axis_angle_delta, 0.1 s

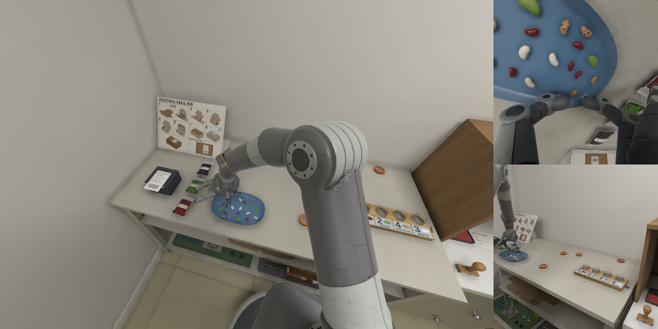R 385 527 25, 5 23 -97, -60 79 16, 19, tips 0 -22 158, 30 125 156, 0 20 160, -30 124 157. Base. Camera 10 196 763, 60 33 -73, 48 -88 0

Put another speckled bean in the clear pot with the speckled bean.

position: 0.0 0.0 -1.3; rotation: 0.77 -0.01 -0.63 0.2; gripper: 1.9; thumb: 0.0 0.0 0.1; index: 0.0 0.0 0.0; middle: 0.0 0.0 0.0; ring: 0.0 0.0 0.0
base: 0.0 0.0 0.0
